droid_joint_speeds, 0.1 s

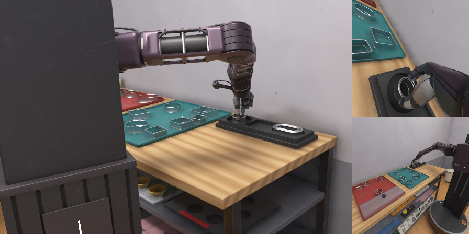R joints 81 121 -109 92 77 -27 26, 202 -643 44, 2 0 -100, 72 -69 1, 45, tips 13 10 104, 20 67 105, 5 67 105, -9 35 47, -18 35 43. Torso joints 615. Base. Camera -840 76 428, 87 -39 -29, -43 -90 -5

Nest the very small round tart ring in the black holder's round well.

[0.00, 0.00, 0.00, 0.00, 0.00, 0.00, 0.00, 0.63, 0.000, 0.000, 0.000, 0.000, 0.000, 0.000, 0.000, 0.000, 0.000, 0.000, 0.000, 0.000, 0.000, 0.000, 0.000, 0.000, 0.000, 0.000, 0.00]
